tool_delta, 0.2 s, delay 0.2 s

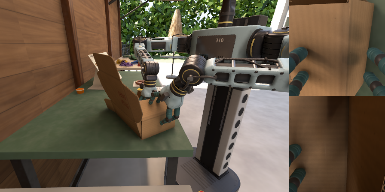R 28 328 665, -1 100 -1, 84 2 54, 84, tips 18 -53 130, 19 48 131, -19 48 131, -19 -52 130. L 66 244 489, -31 81 49, 43 58 -69, 75, tips 19 46 131, 19 -45 131, -19 -48 131, -19 46 131. Base. Camera 1122, 0 35 94, 100 -1 0

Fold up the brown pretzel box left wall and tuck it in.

R502502511497500500486t500505500i500498501m500499500r500505501 L498506504484499499501t500500499i500499500m500502500r500500500
